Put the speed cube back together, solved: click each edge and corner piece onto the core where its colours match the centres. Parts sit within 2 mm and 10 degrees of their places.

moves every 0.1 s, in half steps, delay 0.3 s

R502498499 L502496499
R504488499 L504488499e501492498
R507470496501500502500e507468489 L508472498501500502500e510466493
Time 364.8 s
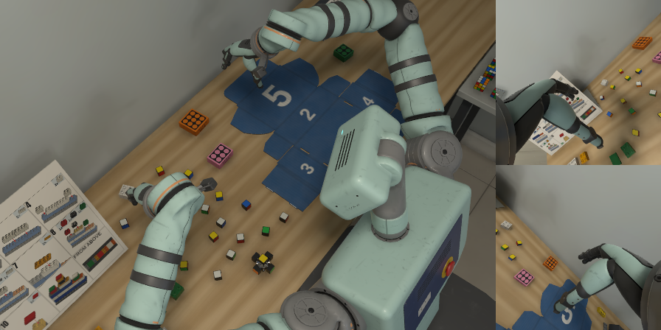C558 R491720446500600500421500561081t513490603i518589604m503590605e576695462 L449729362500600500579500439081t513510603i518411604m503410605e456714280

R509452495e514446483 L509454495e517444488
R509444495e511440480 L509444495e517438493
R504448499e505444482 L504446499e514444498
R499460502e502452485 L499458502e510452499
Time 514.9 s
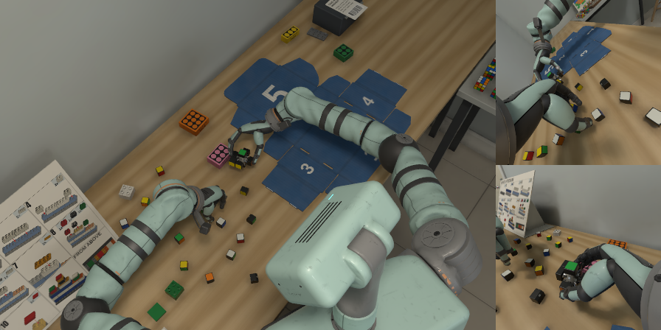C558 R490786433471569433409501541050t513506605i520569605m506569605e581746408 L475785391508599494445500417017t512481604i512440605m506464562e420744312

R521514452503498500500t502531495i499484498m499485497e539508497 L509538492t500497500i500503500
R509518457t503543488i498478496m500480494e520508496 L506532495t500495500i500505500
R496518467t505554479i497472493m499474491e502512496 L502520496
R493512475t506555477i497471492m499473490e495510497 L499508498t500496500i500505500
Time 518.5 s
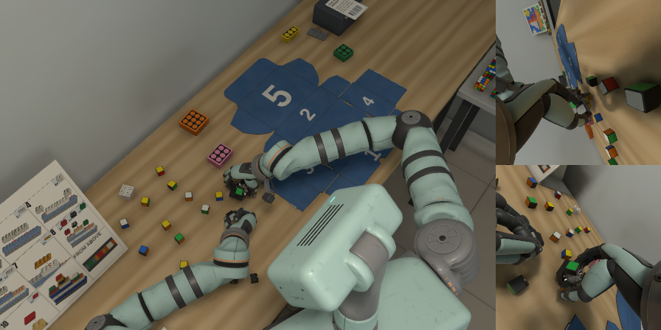C558 R490789411499600500408499540050t512506604i520568605m506568605e583729412 L485787389451559564421501439006t513474604i513448605m506462553e426760309

R513456523463502515500t502531494i498484497m500484496
R517444540464512519500t502533493i499482497
R524444558471528518500t503541489i499479496m500480494
R528450570474538516500t505550482i498474493m499475491
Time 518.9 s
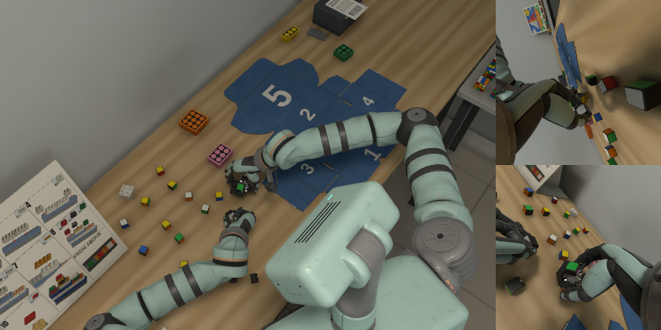C558 R491786413494599486408500540051t512506604i520569605m505569605e587728413 L484787390451559564421501439006t513474604i513448605m506462553e426760309

R530458571474542519500t506553478i497471492m498473490
R529466567472540523500t507554478
R525470559470534530500t507553479i497472493
R521476545473528530500t507551480i497473493m500474491
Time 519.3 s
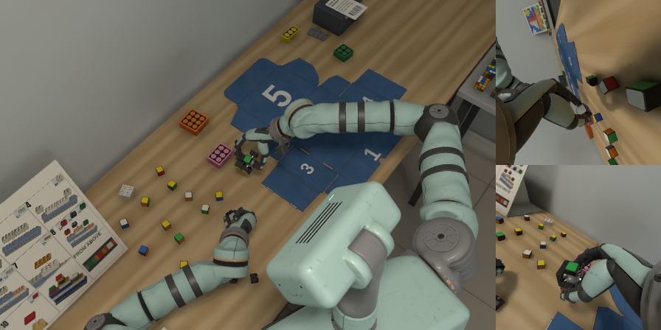C558 R496775426475591467419499559050t511506604i521568605m506569605e596724412 L484787390451559564421501439006t513474604i513448605m506462553e426760309

R515482531479522525500t506547484i498476494m500477492
R510488518487512516500t504541489i498479496m500480494
R504494505495504507500t503536492i499481497m499482496
Rt503533493i499483497m500484496
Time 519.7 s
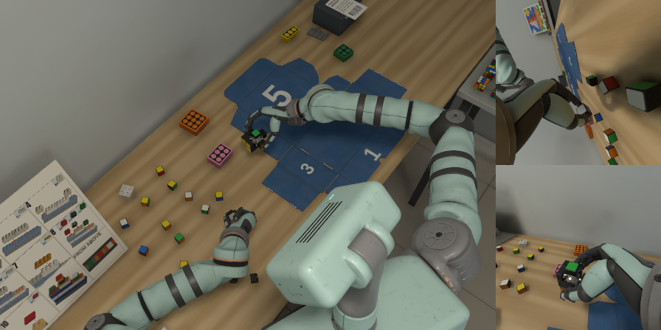C558 R500769438449575458436500577050t512506604i520568605m505569605e604726410 L485787390451559564421501439006t513474604i513448605m506462553e426760309

Rt503531494m500485496
Rt503534493m500483495
R500498497t504542488i498478496m499479494
Rt506552481i497473493m498474491
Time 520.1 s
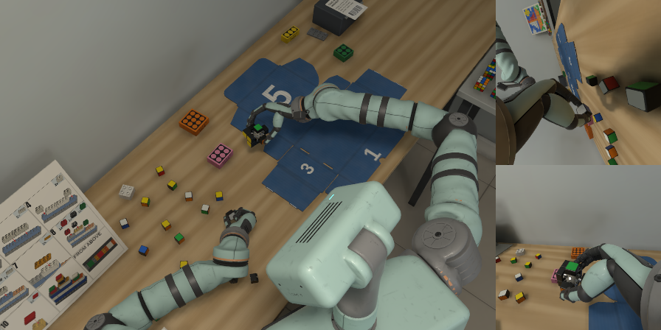C558 R500768440444571457439500579051t512506604i520568605m506569605e606728410 L485787390451559564421501439006t513474604i513448605m506462553e426760309

Rt506554478i497472492m498473490e496522498
R499496496e495546494
Rt506553479i498472493e495556491
Rt505551481i498473493m500475491e491558489
